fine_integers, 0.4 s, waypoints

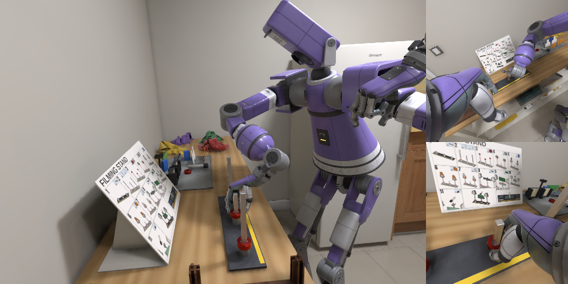R 492 24 852, 39 21 -90, 48 -88 0, 20, tips 13 22 124, 16 70 125, 7 45 63, -10 43 55. L 259 294 1163, -13 -22 -97, -86 50 0, 29, tips 15 -16 124, 15 -78 125, 7 -43 74, -10 -40 66. Base. Camera 858 626 1283, -43 -87 -25, -89 46 -6
49189,2433,85188,-28673,-7374,-6621,2012,1320,2239,12375,1613,7027,12526,668,4475,6296,-997,4331,5525,25876,29367,116319,14506,-25286,1843,2947,1476,-1601,12401,1482,-7761,12520,664,-4335,7415,-980,-4024,6621,0,0,0

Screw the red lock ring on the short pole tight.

49208,2456,85121,-28780,-7108,-6638,495,2225,4143,11885,1679,5232,12039,669,4478,6287,-995,4334,5518,25885,29384,116320,14505,-25286,1847,3015,1416,-1550,12400,1479,-7769,12521,665,-4364,7287,-995,-4009,6541,-21,-28,-1
